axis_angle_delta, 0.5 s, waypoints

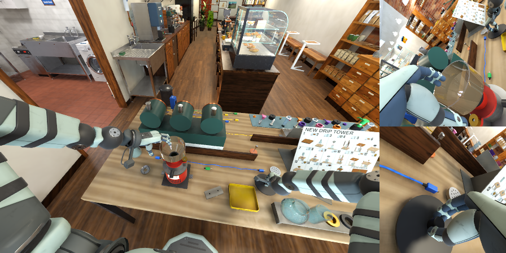R 493 -363 829, 1 1 -100, 87 -50 0, 15, tips 13 24 105, 20 51 106, 6 53 106, -9 36 47. L 425 191 1116, 16 -16 -97, -69 68 -23, 70, tips 12 2 105, 20 -80 105, 5 -80 105, -8 -34 55. Base. Head 10 45. Camera 134 14 1563, 70 12 -71, 17 -98 0

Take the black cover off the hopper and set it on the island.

right position: 0.0 0.0 -0.1; rotation: 0.68 0.69 0.24 0.1; gripper: 0.1; thumb: 0.1 0.8 -0.2; index: 0.0 -0.3 -0.1; middle: 0.0 -0.5 -0.1; ring: 0.0 0.0 0.1
left position: -0.3 0.1 -0.6; rotation: 0.30 0.45 0.84 0.1; gripper: 6.2; thumb: 0.0 -0.4 0.0; index: 0.0 0.5 0.0; middle: 0.0 0.5 0.0; ring: 0.0 0.0 0.0
base: 0.0 0.0 0.0
